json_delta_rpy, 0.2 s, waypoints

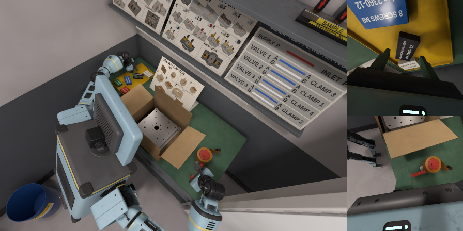R 440 -321 1137, 12 54 -84, 97 13 22, 0. L 598 638 913, 36 -23 -90, 55 83 1, 74. Base. Camera 172 -348 2038, 36 35 -87, 82 -56 11

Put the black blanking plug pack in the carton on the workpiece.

{"right": {"rotation": {"roll": -0.1, "pitch": 0.3, "yaw": 0.0}}, "left": {"position": {"x": 7.1, "y": -7.3, "z": -30.0}, "rotation": {"roll": 0.0, "pitch": 0.0, "yaw": -0.4}}, "base": {"forward": -0.1, "left": -0.1, "turn_left": 0.0}}
